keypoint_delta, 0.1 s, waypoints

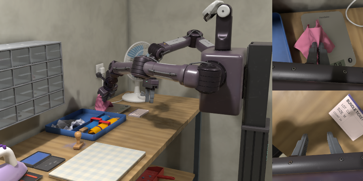R 70 480 1705, -7 98 -16, -41 12 90, 43. L -190 496 1792, -26 77 59, 70 -27 66, 3. Base. Camera 1405, 0 24 97, 100 1 0

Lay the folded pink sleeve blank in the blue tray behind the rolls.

R500500500 L492512487504498505498501499 B501500500
